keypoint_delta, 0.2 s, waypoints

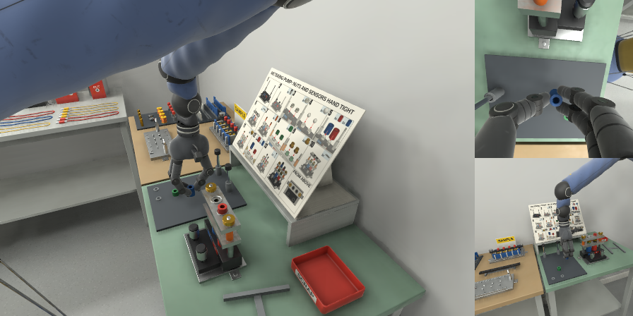R -148 509 664, -5 100 -3, -92 -6 -39, 9, tips 0 -17 176, 15 15 178, -15 15 177. Camera 1435, -1 53 85, 100 2 0

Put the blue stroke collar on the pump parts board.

R499520498494499501510501508t500509496i500491497m500494498
